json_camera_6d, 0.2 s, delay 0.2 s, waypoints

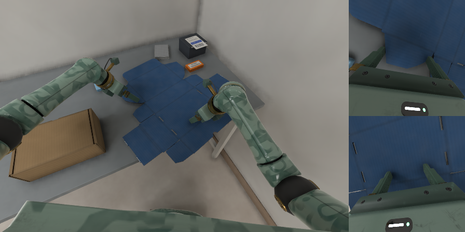R 107 -7 642, -29 23 93, 76 -54 37, 83. L -211 -102 703, 38 26 89, 74 49 -46, 110. Base. Camera 544, 0 -56 -83
{"right": {"position": [0.107, -0.007, 0.642], "rotation": [-0.583, -0.812, 0.021, 0.760, -0.537, 0.366], "gripper": 0.083}, "left": {"position": [-0.211, -0.102, 0.703], "rotation": [0.557, -0.831, 0.002, 0.739, 0.495, -0.457], "gripper": 0.110}, "base": [0.000, 0.000, 0.000]}

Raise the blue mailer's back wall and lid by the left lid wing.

{"right": {"position": [0.105, -0.001, 0.653], "rotation": [-0.577, -0.816, 0.027, 0.767, -0.530, 0.362], "gripper": 0.084}, "left": {"position": [-0.196, -0.112, 0.698], "rotation": [0.325, -0.946, 0.017, 0.868, 0.291, -0.402], "gripper": 0.110}, "base": [0.000, 0.000, 0.000]}
